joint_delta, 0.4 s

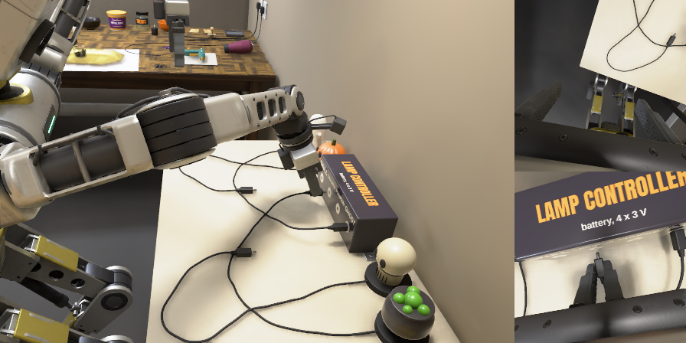R joints 115 17 -120 71 -81 65 -121, 617 -113 54, 42 -6 -91, -13 -99 0, 12. L joints 153 36 -118 94 -41 101 -130, 364 175 256, 0 0 -100, 0 -100 0, 110. Torso joints 222. Base. Camera 273 -756 519, 27 81 -52, 96 -27 7

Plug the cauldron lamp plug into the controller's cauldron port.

R477480507434505501459488 L498499499498499500499500 B500500500
